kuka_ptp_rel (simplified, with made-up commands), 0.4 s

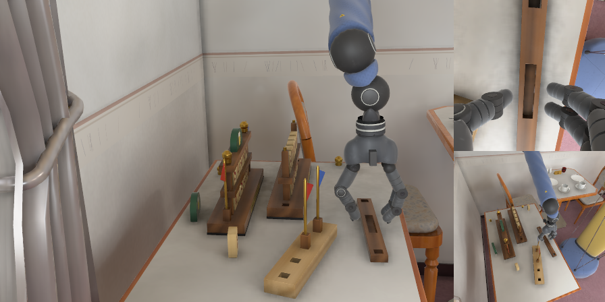R joints 75 44 -112 114 -65 -22 -7, 552 -219 46, -4 0 -100, -97 25 3, 45, tips 0 -35 177, 15 33 178, -15 33 178. Torso joints 858. Base. Camera 978 854 541, -10 -95 -29, -99 12 -5

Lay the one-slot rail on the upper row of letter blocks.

PTP_REL {A1 -1.54, A2 -0.43, A3 -0.23, A4 -1.69, A5 1.40, A6 -0.80, A7 -1.47}
GRIP(45.1)
